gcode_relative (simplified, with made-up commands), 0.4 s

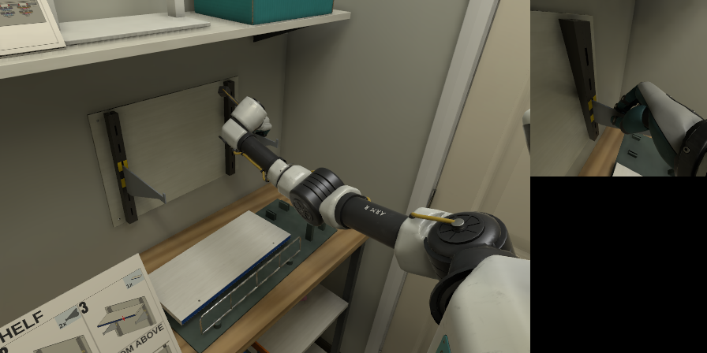R 488 -801 325, 43 -34 -83, -39 -90 17, 0, tips 16 38 124, 21 52 126, 5 49 125, -13 48 122, -28 49 110. Base. Camera 215 230 830, 16 -83 -53, -98 -22 4

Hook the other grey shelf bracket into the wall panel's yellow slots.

G91 G1 X-0.5 Y0.8 Z-9.0
M100 (ring) -0.1 -1.0 -1.1
